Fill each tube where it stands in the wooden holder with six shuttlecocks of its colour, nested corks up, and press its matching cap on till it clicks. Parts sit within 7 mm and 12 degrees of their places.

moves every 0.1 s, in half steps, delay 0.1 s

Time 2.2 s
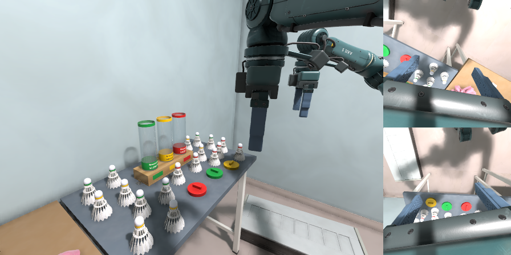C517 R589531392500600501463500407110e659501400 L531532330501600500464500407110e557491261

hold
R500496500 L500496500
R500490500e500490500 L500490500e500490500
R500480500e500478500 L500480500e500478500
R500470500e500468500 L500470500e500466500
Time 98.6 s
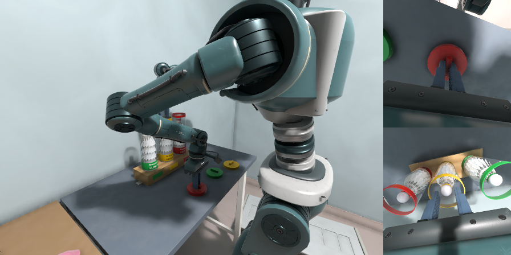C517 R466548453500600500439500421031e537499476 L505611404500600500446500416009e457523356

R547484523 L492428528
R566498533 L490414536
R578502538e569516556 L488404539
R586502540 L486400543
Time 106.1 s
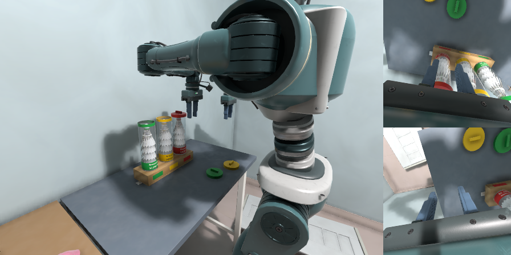C517 R552560495500600500440500420044e626497496 L502553456500600500439500421034e470490389

L545584464
L542586465
L541588467
L543588468
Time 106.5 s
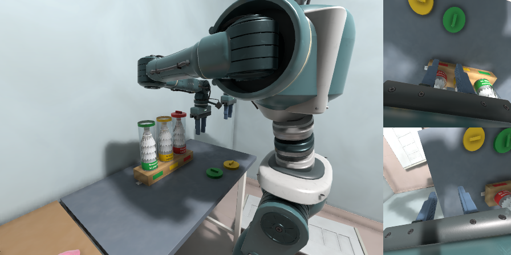C517 R552560495500600500440500420044e626497496 L512571448500600500439500420034e469500388

L540588468
L540586468
L539580467
L537572469
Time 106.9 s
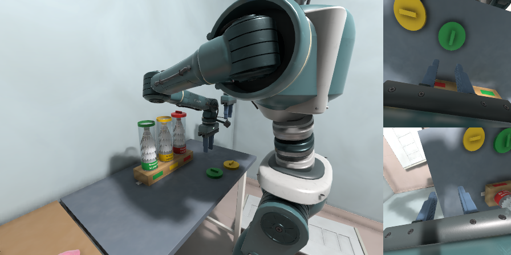C517 R552560495500600500440500420044e626498496 L521590441500600500439500420034e472510388

L534554474
L526536481
L514518488
L505506496
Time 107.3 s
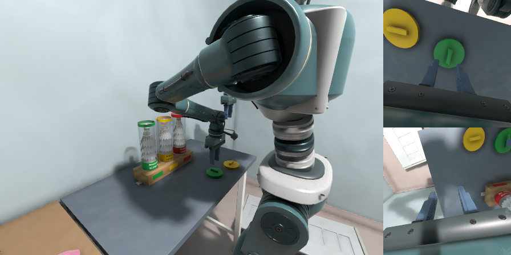C517 R552560495500600500440500420044e626498496 L528601436500600500439500420034e476518389

hold
hold
R499500497500506500490 L498522496500502500500
R500500493500512500500 L497544493
R500500488500518500500 L498552496500502500500
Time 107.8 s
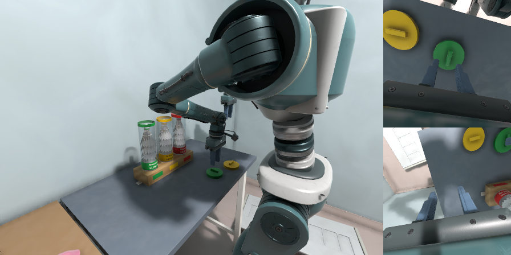C517 R552560495500600500439500421040e626498497 L528603435500600500439500421034e476519388

R501502487500522500500 L498546499500502500473
R499506486500524500500 L500532500
R499508486500526500500 L500518500
R500510484500528500500
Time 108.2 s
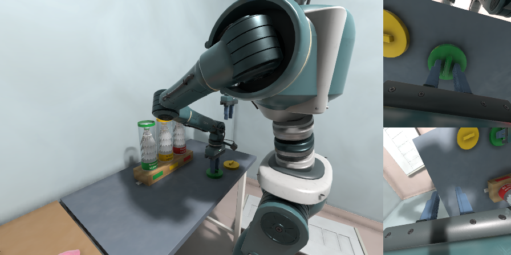C517 R552561492500600501427500432034e626498497 L528613435501600500438500421021e479524388

R500512484498528499500
R500514484497528501500
R499514483499528502500 L497502498
R500514484500526500500 L495492497499500502497
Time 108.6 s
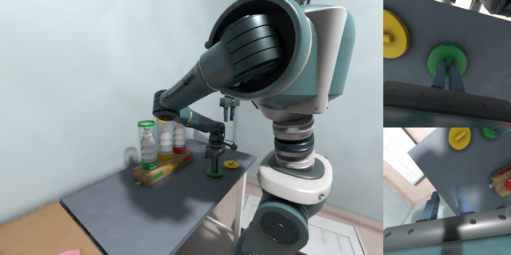C517 R552564489500600500414500449034e626499497 L528613435501600500438501421009e479524388

R500514484500526500500 L493476496499500502504
R500516484500528500500 L488450497
R499516483500528500500 L480430498
R500518481498526499500 L471416499
